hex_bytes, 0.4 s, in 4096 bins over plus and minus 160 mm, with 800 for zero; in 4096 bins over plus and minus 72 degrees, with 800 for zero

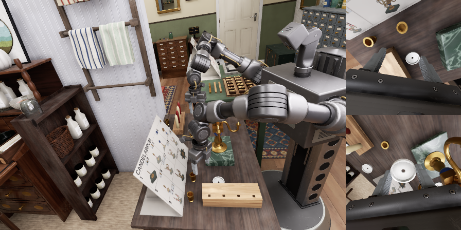R 56 557 933, -1 100 -2, 92 0 -38, 55. L 31 659 610, -2 100 1, 71 1 70, 76. Base. Camera 780, -8 51 85, 99 15 0

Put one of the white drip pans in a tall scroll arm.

889B804938047ED8009958008008008008008004E0800800800
